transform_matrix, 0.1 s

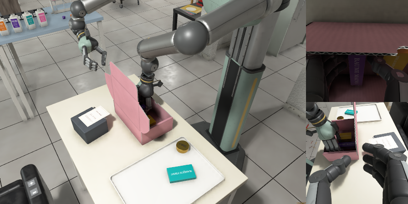R 651 -80 220, -22 84 -50, 97 25 0, 21, tips 0 -21 145, 23 19 146, 0 19 146, -23 19 146. L 500 78 37, 19 4 -98, -19 98 0, 37, tips 0 28 145, 23 -26 146, 0 -26 146, -23 -27 147. Base. Camera 735 883 805, -26 -71 -66, -94 34 0
right matrix: -0.127 0.967 -0.221 0.651 0.484 0.255 0.837 -0.080 0.866 -0.001 -0.500 0.220; gripper: 0.021; thumb: 0.000 -0.021 0.145; index: 0.023 0.019 0.146; middle: 0.000 0.019 0.146; ring: -0.023 0.019 0.146
left matrix: -0.962 -0.192 0.192 0.500 -0.188 0.981 0.040 0.078 -0.196 0.002 -0.981 0.037; gripper: 0.037; thumb: 0.000 0.028 0.145; index: 0.023 -0.026 0.146; middle: 0.000 -0.026 0.146; ring: -0.023 -0.027 0.147
base: 0.000 0.000 0.000

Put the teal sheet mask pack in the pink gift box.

right matrix: -0.127 0.967 -0.221 0.651 0.485 0.255 0.837 -0.080 0.865 -0.001 -0.501 0.220; gripper: 0.022; thumb: 0.000 -0.020 0.144; index: 0.023 0.019 0.147; middle: 0.000 0.019 0.147; ring: -0.023 0.019 0.147
left matrix: -0.962 -0.192 0.192 0.500 -0.188 0.981 0.040 0.078 -0.196 0.002 -0.981 0.047; thumb: 0.000 0.029 0.145
